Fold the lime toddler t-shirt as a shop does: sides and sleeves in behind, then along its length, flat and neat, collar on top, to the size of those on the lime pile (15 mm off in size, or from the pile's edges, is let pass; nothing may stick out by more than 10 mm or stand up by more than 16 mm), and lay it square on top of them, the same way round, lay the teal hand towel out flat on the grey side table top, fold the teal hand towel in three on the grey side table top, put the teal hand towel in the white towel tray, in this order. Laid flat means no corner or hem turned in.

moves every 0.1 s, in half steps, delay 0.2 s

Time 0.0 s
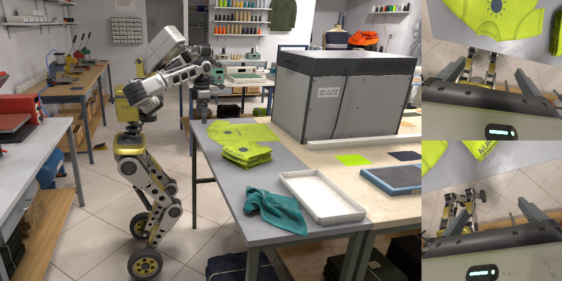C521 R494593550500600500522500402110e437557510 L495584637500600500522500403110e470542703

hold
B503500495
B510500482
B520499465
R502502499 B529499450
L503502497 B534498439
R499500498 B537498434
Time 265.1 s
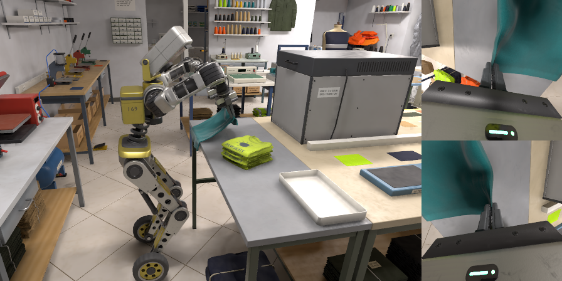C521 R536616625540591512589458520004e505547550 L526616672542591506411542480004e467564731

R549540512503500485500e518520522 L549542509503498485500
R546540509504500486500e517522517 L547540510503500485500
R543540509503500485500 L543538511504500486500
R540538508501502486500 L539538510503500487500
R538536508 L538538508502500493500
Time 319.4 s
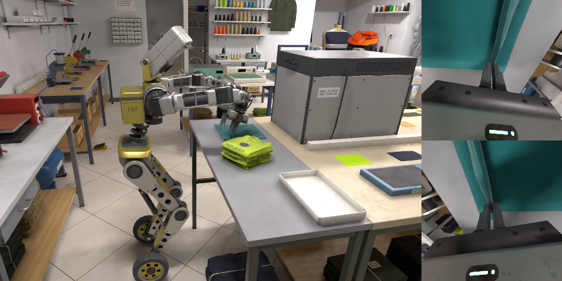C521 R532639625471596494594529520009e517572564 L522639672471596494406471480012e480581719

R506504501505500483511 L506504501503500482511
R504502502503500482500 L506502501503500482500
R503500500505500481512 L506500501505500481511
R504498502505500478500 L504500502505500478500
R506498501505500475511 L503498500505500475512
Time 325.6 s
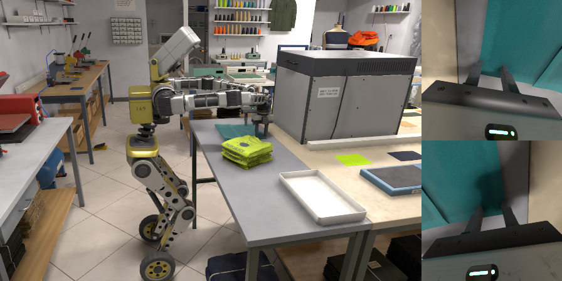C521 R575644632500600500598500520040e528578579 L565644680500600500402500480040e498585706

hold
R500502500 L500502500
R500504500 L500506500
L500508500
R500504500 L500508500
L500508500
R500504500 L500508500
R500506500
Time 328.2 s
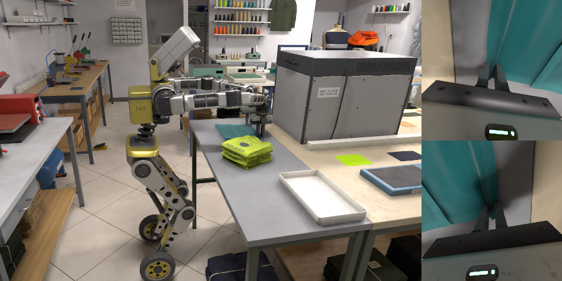C521 R573645632501600500598499520013e528578577 L564645680501600500402501480013e497585708

R497508500 L497508500
L496510501
R497508500 L496510501501500502500
R497508500501498502490 L497508500501500502490
L497510500
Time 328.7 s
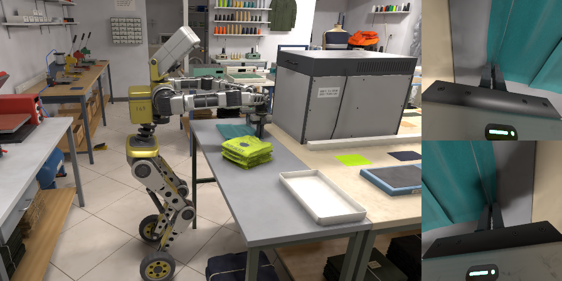C521 R573645632500600500598500520006e528578577 L563645680501600500402501480005e497585708

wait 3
R499504498 L498506501
R499502498 L498504501
R499494498 L498496501
R499486498 L497488500
R500480500 L497482500
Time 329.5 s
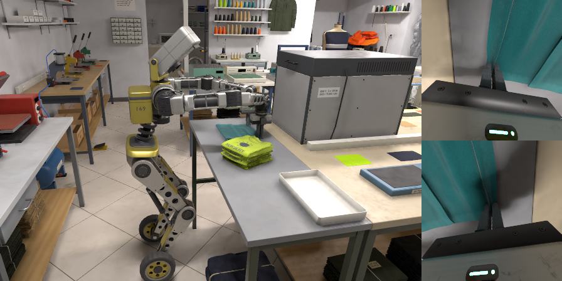C521 R573645632500600500598500520004e528578576 L563645680500600500402500480004e497585709

R497476500 L497478500
R494476499499500498500 L497476500
R494476499 L494474499
R492476499500500497500 L492474499500500497500
R489476499501500494500 L489476499501500494500
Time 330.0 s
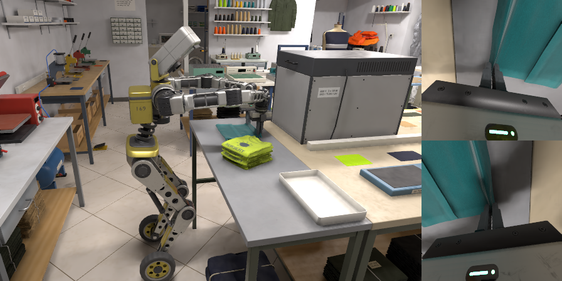C521 R572640632500600500598500521004e528575575 L562640680500600500402500480004e496583709

R486476496501500494500 L485476497501500494500
R485476497501500494500 L485476497501500494500
R482478497501500494500 L482478497502500493500
R479478496502500493500e494476477 L481480495502500493500
R476480496504500492500e493474475 L478480495502500493500
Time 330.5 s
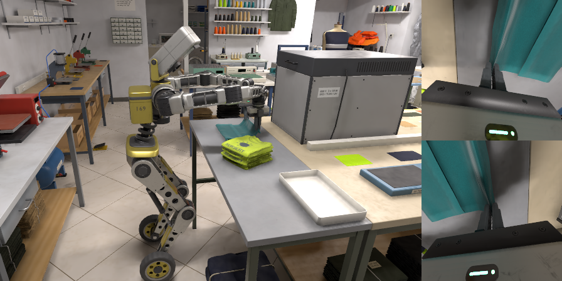C521 R568632631506600500598495520004e527570569 L558633679505600501402505480004e493579716

R472480494502500490500 L474480493501500492500
R471482493501500492500 L469482494502500490500e478484531
R469486494501500492500 L468486495502500490500e482480525
R469492494502500490500 L469492494502500490500
R469498494502500490500 L469498494502500490500
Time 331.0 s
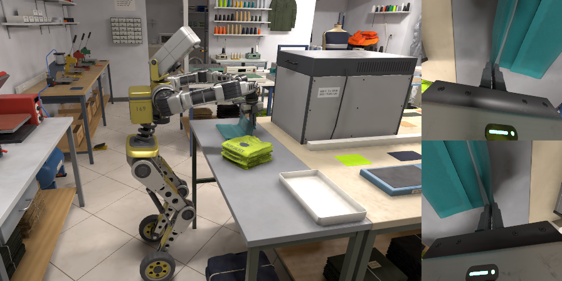C521 R561627629514599502597486520004e524564562 L551627677513599503403514480004e488574723

R468500495502500490500 L468500495502500490500
R467500494503500487500 L467500494501500489500
R467500494503500487500 L468500492501500489500
R468500492501500489500 L468500492501500489500
R468504492502500490500 L468504495502500490500
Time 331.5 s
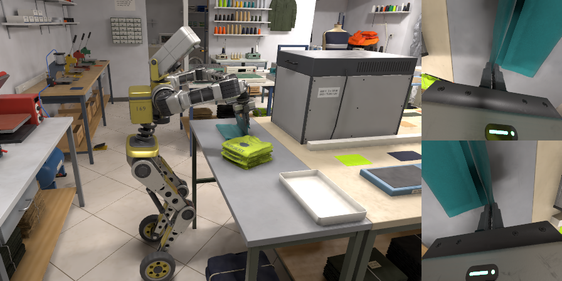C521 R553626628523597504595477520004e523561557 L543627676522597505405523480004e484573728

R469508494502500490500 L468508495504500489500
R469514494503500487500 L469514494503500487500
R469522494503500487500 L471522493501500489500
R472526494502500490500e499498498 L472526494502500490500
R478526495501500492500 L476526496502500493500
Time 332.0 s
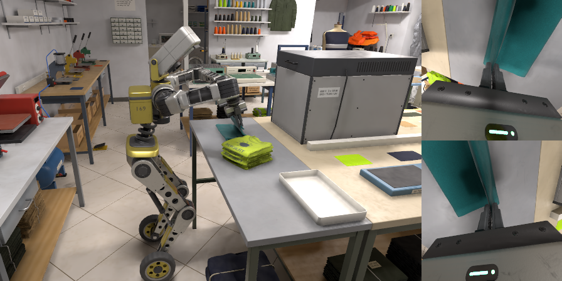C521 R544628626533594506592466519004e521560553 L535628674533594507408533481004e481574733

R485518497 L485518497501500494500
R490512498500500497500 L492512499501500494500
R497506500 L496506498
hold
R500500500 L500500500
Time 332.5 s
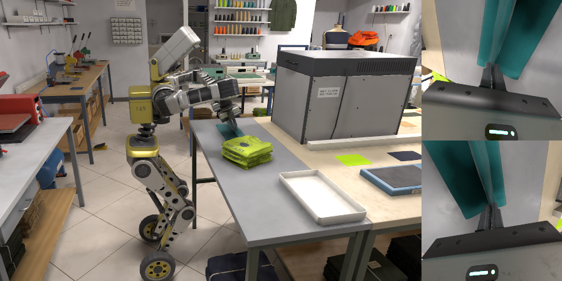C521 R539634625539592508590460518004e521561552 L529634673539592508410540481004e479576735

hold
hold
R496504498 L497504500501500502500
R492508499 L492508499500500503500
R492510499500500503500 L490510498498500504500
R492510499499498506500 L490508498
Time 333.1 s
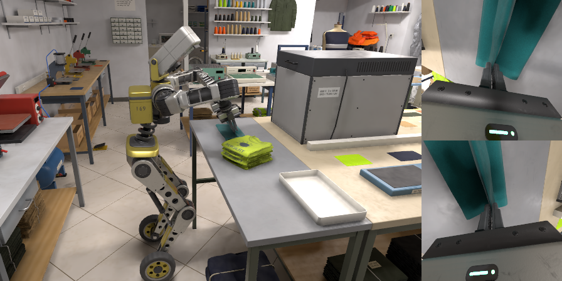C521 R538634625539592508590460518004e521561553 L529635673538592508410539482004e479577735

R493508498 L492506499500500503500
R492508496498500504510 L492506499499500506510
R493506498498500510505 L492506499498500510505
R494506499499500514513 L493506498497500513506
R493504498497500515500 L493506498498500517500
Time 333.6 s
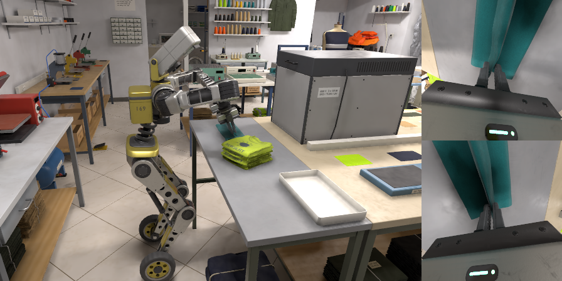C521 R536637624534594507592466520008e522562552 L526637673533594507408534481009e479578735

R493504498495500517518 L493504498497500518511
R493502501497500518500 L493502498495500519500
R493502501497500518512 L493502498495500519512e506498492
R493502498495500519500 L495502497497500518500
R493502498496500521512 L493500498495500519511
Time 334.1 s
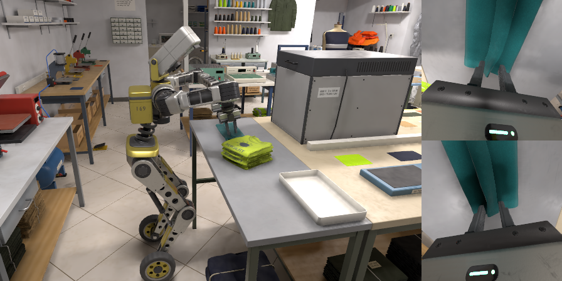C521 R534638624518598504596482520042e522564553 L524638672517599504404517480043e481578733

R492500499496500521500 L492500499495500522500
R490498498495500522512 L492500499495500522512
R490498498495500522500 L492498499496500521500
R493498498496500521500 L493498498498500520500
R496498498497500513500 L496498498497500513500
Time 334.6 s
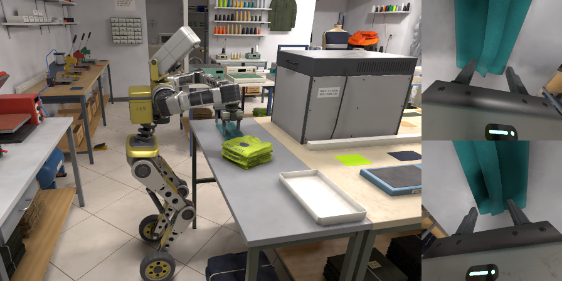C521 R532638624500600500598500521066e523566554 L522638672499600500402499480066e482579732

hold
hold
hold
R505502503502500496500 L504502499502500496500
R509504505502500490500e498490504 L512504498502500490503
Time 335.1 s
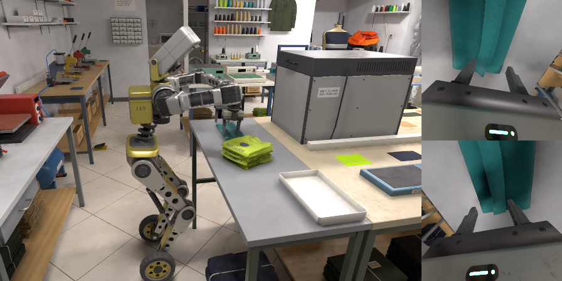C521 R531637623492600498598508521066e524567555 L521637671491600498402491480066e483580731

R511504504501500489500 L512504498502500490500
R509504505502500490500 L510504500502500490500
R507506505502500490500 L507506499502500490500
R504508502501500492500 L504508499502500490500
R502510499501500494500 L503512500501500492500
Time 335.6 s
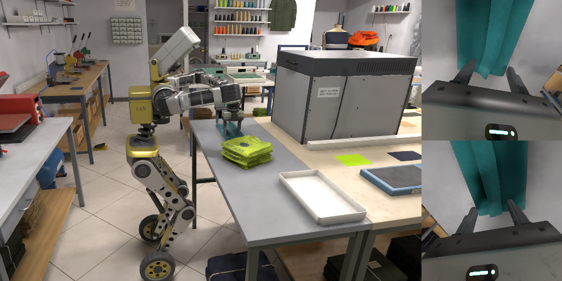C521 R533639625500600500598500521066e524566555 L524639671499600500402499480069e484580730

R500514500502500496497 L501514502501500494497
R500516500502500496497 L500516500502500496500e500498500
R502516499501500494500 L500516500501500494500
R500514500501502494500 L500512500501500494500
R500510500502500496497 L500508500502500496495
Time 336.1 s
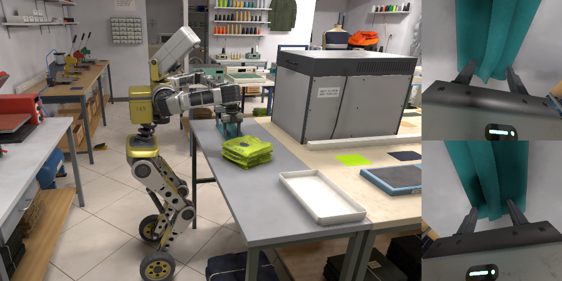C521 R534642625505600501598495521063e524567555 L524642671505600502402506480066e483580731

R500504500500500497500 L500504500500500497500
R499502498500500500496 L499502498500500497496
R497502500500500500500 L497502500
R497502500502500499496 L497502500502500499496
R496502498 L496502501
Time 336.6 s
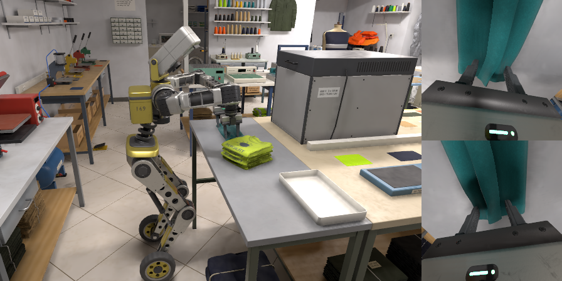C521 R533643625508600502598492520056e524567555 L524643671509600502403510480057e483580732

R494502499499500498497 L494502499499500498496
R494502499 L494502499499500498500
R494502499 L494502499
L496502498
hold
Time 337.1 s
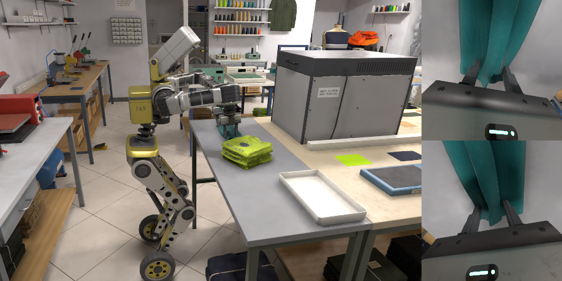C521 R532643624510600502597490520049e524567555 L523644671511599502403511480049e482580732

R499502498500500500500
hold
hold
R500502500500500497500 L500500500502500496500
R500502500502500496497 L500500500502500493500
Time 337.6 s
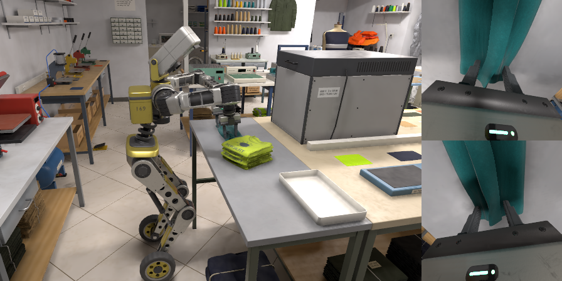C521 R532643624510599502597490520049e524567555 L522644671511599502403511480049e482580732

R499502498502500493496 L500500500502502493500
R499502498502500493500 L500500500501500494497
L499500498501500494500
R497502500500500497497 L497500500501500494494
R496502498499500496500 L497500500501500494500
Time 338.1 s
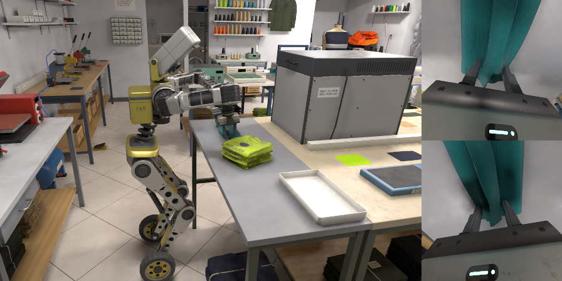C521 R532643624515599504597485520045e523567554 L522643671516599504403516480046e482580733

R496502498501500494496 L497502500502500496497
R496502498 L497502500502500496500
R496502498500500497500 L496500498
hold
hold
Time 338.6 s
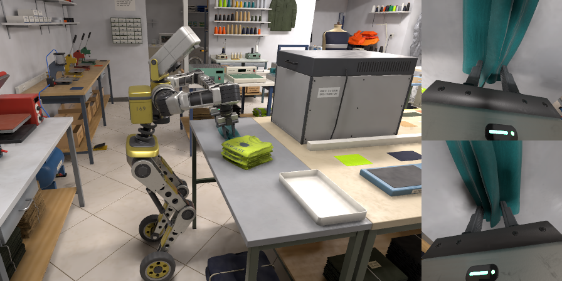C521 R531643624518598504596481520038e523566553 L521643670521598505404521480040e481580733

L500502500
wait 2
R500504500498500504500 L501504502498500504500
R498506501499500508503 L501504502498500510500
R498506501498500510500 L501504502497500513500
R500504500498500507503 L500504500498500510506
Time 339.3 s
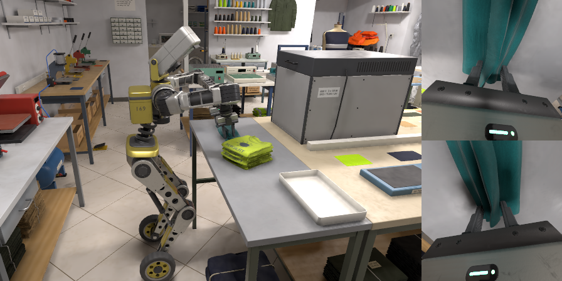C521 R530643624516599504597484520041e523566554 L521643670517598504404518480040e481580733

R500504500499500506500 L500504500498500507500
R500504500498500504505 L500504500498500504503
R498504501
R497504500500500503504 L497502500501500502505
R496504498
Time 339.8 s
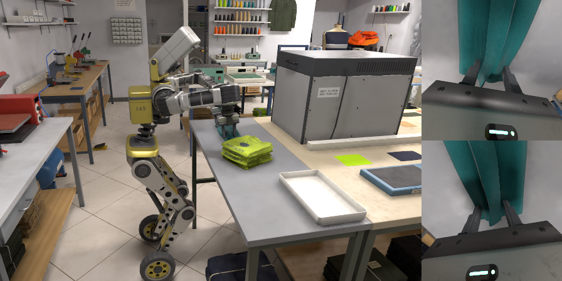C521 R530644624512599502597488520048e524567554 L521644670512599502403512480049e481581733

R496504498500500503505 L496504498500500503504
R494504499 L494504499
R494504499500500503504 L494502499500500503504
R493504498 L492502499
R493504498500500503504 L492504499500500503504
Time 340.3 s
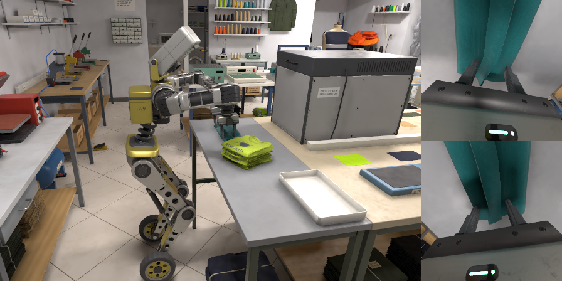C521 R529644624510599502597490520061e524567554 L520644670510599502403510480061e482581733

R490504498 L492504499
R490504498498500504500 L493502498
hold
L497502500
hold
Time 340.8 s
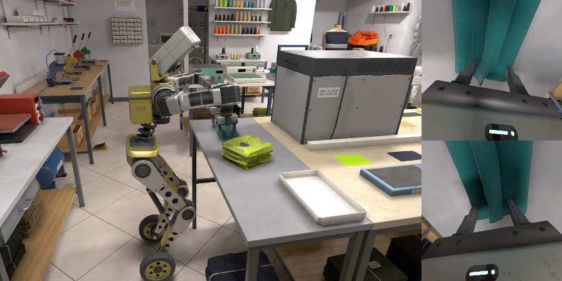C521 R527644623507600502598492520064e524567553 L518644670509600502402509480065e481581733

hold
R499504498500500497500 L500502500500500497500
R499502498501500494500e498490504 L500500500501500494500
R499502498501500494500 L500500500501498494500
R500502500501500494497 L500500500501498494496
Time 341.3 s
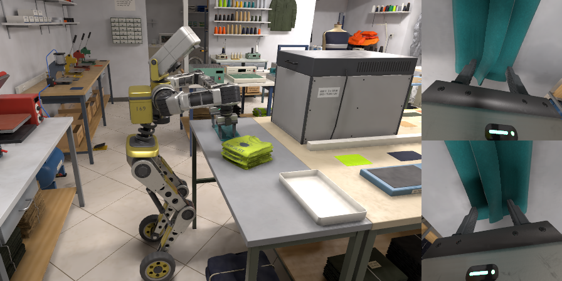C521 R527644623509600502597490520064e523566554 L518643670510599502403511480065e481581733

R500502500501500494500 L499500498501500494500
R497504500500500497494 L499502498502500496490
R497504500500500497500 L497502500502500496500
R496504498500500497496 L494502499502500496496
R493504498 L493502498500500497500
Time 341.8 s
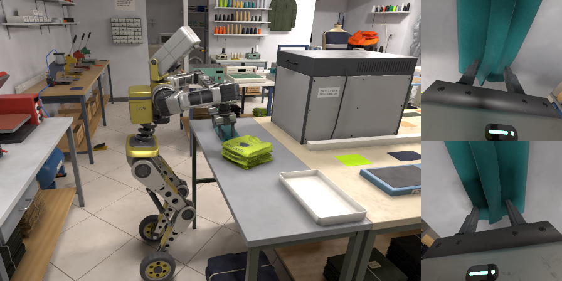C521 R527643623513599503597487520057e523566554 L518643670514599503403515479055e481580733

R493504498 L493502498500500497500
hold
hold
hold
R500504500500500503500 L498504501499500506500
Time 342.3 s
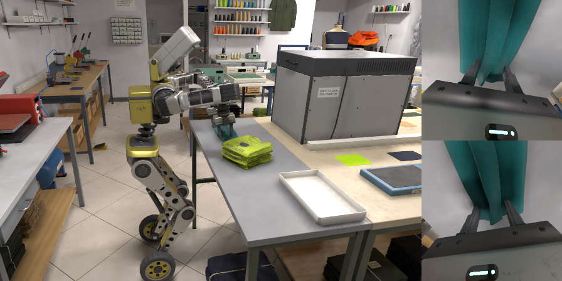C521 R526643623514599503597486520053e523565553 L516643669517598504404517480051e480580734

R500506500498500507503 L498504501496502511503
R500506500498500507500 L499504498496502511500
R499504498499500506505 L497504500499500508505
R496504498 L496504498
R494506499500500503504 L494504499500500503505
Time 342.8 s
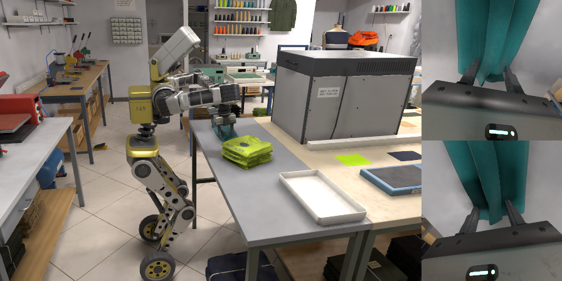C521 R526644623510599502597489520059e523566554 L516644669511599502403511480059e480581734

R494504499 L493502498
R494504499498500501503 L493502498500500503500
R496504498498500501500
R496502498498500504497 L497500500500500503500
R499496498 L497492500498500504500
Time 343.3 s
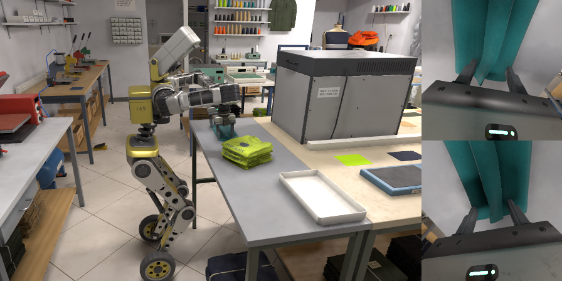C521 R525644623509600502598491520065e523566553 L515644669508600502402508480063e481581733

R500488500500500503500 L500480500
R503478500500500503500 L503470500500502503500e500478497
R504474502500500503500 L503466500500502503500
R506474501500500503500 L506466501500500503500
R506478501500500503496 L506470501500498503494
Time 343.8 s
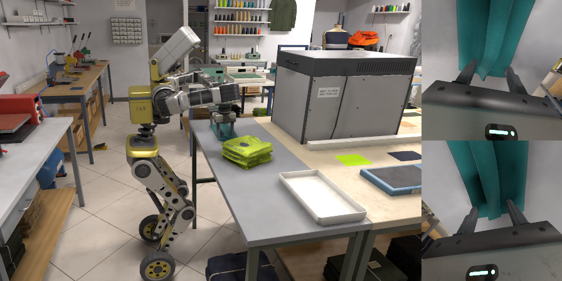C521 R525640623505600501598494520062e523565553 L515638669505600501402505480064e481577733

R507484502498500504500 L506482501499500506500
R507492502499500506491 L507492502499500506490
R508498504498500507500 L510496502498500507500
R509502505499500508492 L513498500498500507490
R511502507498500510500 L516502500498500507500
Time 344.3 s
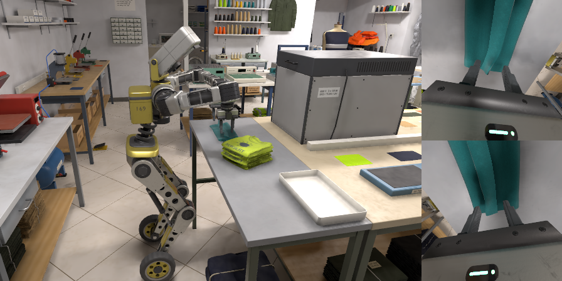C521 R526636623502600500598498520049e522564553 L516633669501600500402501480048e481576733

R513500507498500510491 L518502500498500507491
R515500509499500508500 L521500501499500508500
R515502509499500508492 L524500501499500508490
R518504509498500510500 L526500500499500508500
R516504510498500510500 L526500500498500507500
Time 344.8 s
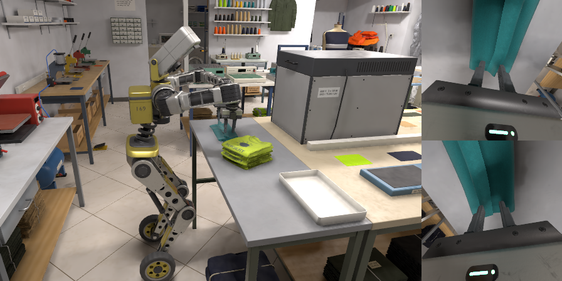C521 R530636625493600499598507520024e524566555 L521633670494600499402494480019e483577730

L517500502
Re499492506
R500500500 L500500500
hold
L500504500
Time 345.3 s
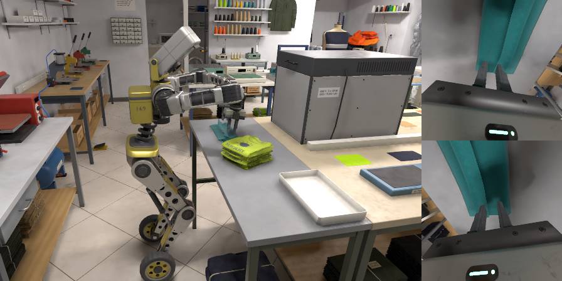C521 R532637627488599497597512520024e525567559 L526633670490599498403490480019e486577727

R500506500 L500512503500500503500
R500514500 L499522506499500506500
R500516500498500501500 L501526504499500508500
R499514498498500501503 L501524504499500508500
R499512498 L499522506498500507500
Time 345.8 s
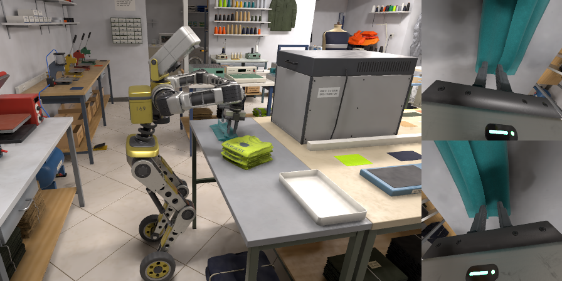C521 R532639627488599497597513520024e525568559 L526637670486599497403486480019e486580727

R499512498501500502500 L498518504498500507497
R500510500500500503500 L500514503498500507500
R500508500 L501512502501500507500
R498506501 L501510502501500507500
R500506500501500502500 L501508502498500507500
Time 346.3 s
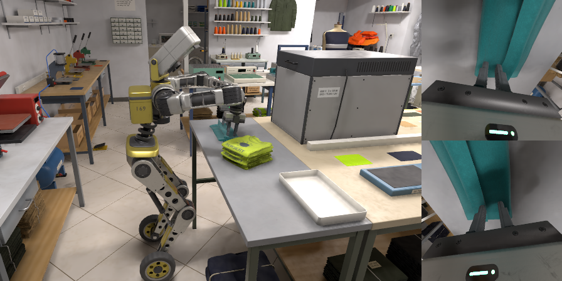C521 R532642626486599497597514520027e526570560 L526642671479598496404479480016e487583726

R500506500 L501506502498500507500
R500504500500500500504 L500504500499500506505
R500504500500500497500
R500504500500500497505 L500504500500500500508
L498504501500500497500e495494507
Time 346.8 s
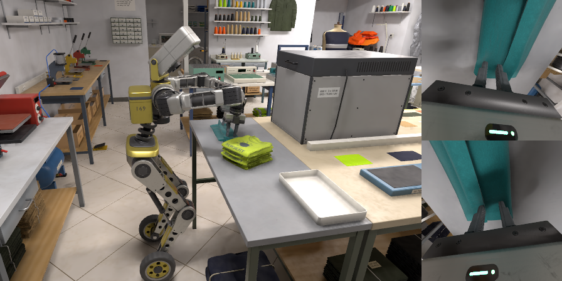C521 R532642626486599497597514520031e526570560 L526642671474597495405474481021e488584725

R500504500500500497505 L497504500501500494506e495494507
R499504498 L497504500502500493500e495494507
R497502497500500497505 L497504500501498494506
R496502498 L494504499502498496500
R496504498499500498505 L493504501502500496506
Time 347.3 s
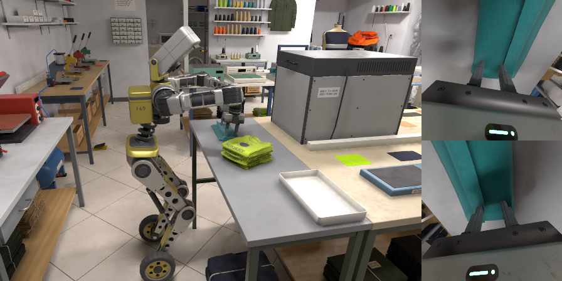C521 R532642626488599498597512520043e525570559 L525642671479598496404478480037e488583726

R495504497 L492504499501500494500
R493504498500500497505 L492504499501500494506
R493504498 L492504499502500496500
R493504498500500500505 L492504499502500496506
R493504498500500500500 L489504499502500496500
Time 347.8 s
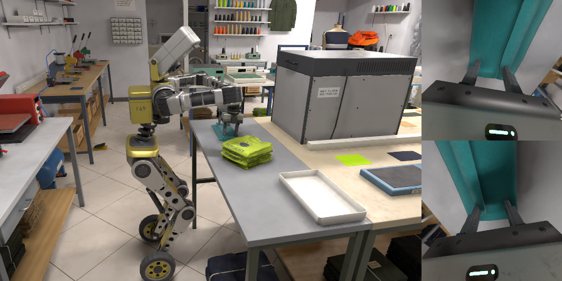C521 R530642626491600498598509520053e525569558 L523642671484599497403484480049e486582728

R492502496500500497504 L489504499502500496505
R490502498 L487504497501500494500
R492504496 L489504499
L492502499
L497502500500500500500
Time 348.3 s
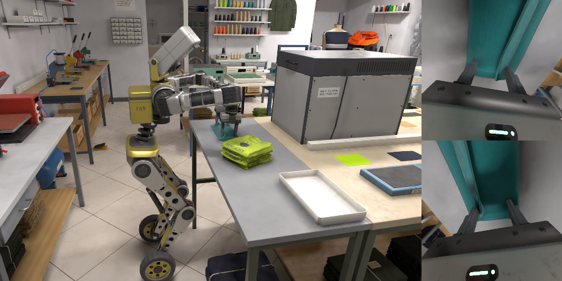C521 R528642626493600499598507520061e525568557 L521642670489599498403489480060e484581730

R499502498
hold
R499502498499500498500 L500502500502500499500
R499500498501500492500 L500500500502500490500
R499498498503500485500 L498498501503500482500
R499496498505500481500 L498496501505500478500
